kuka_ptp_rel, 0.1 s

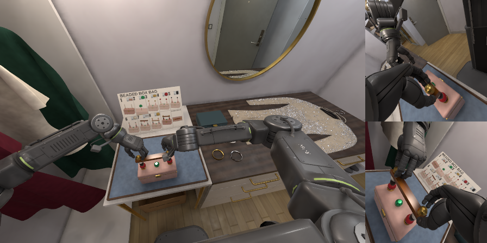R joints 72 35 -90 124 39 -70 71, 434 -2 1054, -4 8 -100, 90 43 0, 29, tips 12 18 104, 20 60 105, 5 60 105, -8 34 51, -18 33 47. L joints 66 50 -75 102 108 -72 -58, 433 131 1054, -8 2 -100, 25 97 0, 29, tips 12 -18 104, 20 -61 105, 5 -60 105, -8 -34 52, -18 -33 47. Torso joints 867. Base. Camera 135 -14 1539, 70 -12 -71, -17 -98 0

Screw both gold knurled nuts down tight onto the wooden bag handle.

R: PTP_REL {A1 0.08, A2 1.81, A3 0.12, A4 -0.95, A5 3.75, A6 5.42, A7 -5.32}
R: GRIP(29.8)
R: SET_middle({middle_x 1.0, middle_y 0.7, middle_z -0.2})
L: PTP_REL {A1 -0.73, A2 2.07, A3 0.11, A4 3.18, A5 -2.90, A6 3.99, A7 4.79}
L: GRIP(29.8)
L: SET_ring({ring_x -1.0, ring_y 0.6, ring_z 0.8})
